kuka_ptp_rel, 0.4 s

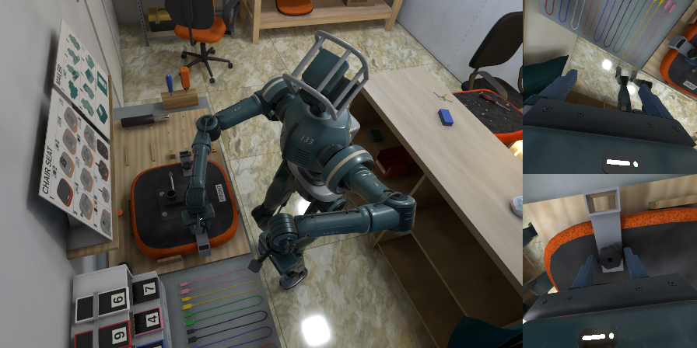R joints 82 4 -93 63 85 -83 -21, 527 13 115, 0 0 -100, 99 -17 0, 50. L joints -29 130 36 89 124 -91 21, 449 366 385, 0 0 -100, 0 -100 0, 110. Torso joints 451. Base. Camera 732 640 1277, -37 -50 -78, -85 52 7

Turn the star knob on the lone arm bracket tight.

R: PTP_REL {A1 0.49, A2 -0.21, A3 -0.98, A4 -0.30, A5 0.96, A6 0.51, A7 -48.23}
L: PTP_REL {A1 -0.02, A2 -0.05, A3 -0.03, A4 0.06, A5 -0.04, A6 0.07, A7 0.01}
